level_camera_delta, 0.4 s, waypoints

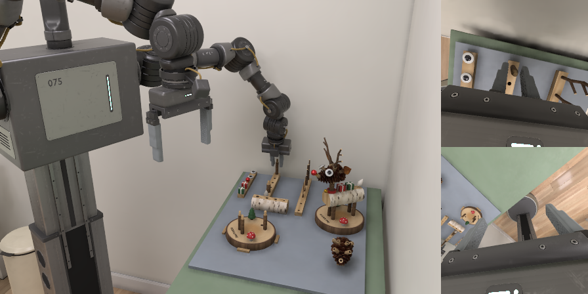R -79 309 756, 0 100 0, -71 0 -70, 110. L 221 727 1568, 10 94 32, 95 0 -32, 23. Base. Camera 1662, -1 38 92, 100 2 0

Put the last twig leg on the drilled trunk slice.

R499500501 L500501500500500500500 B501500500
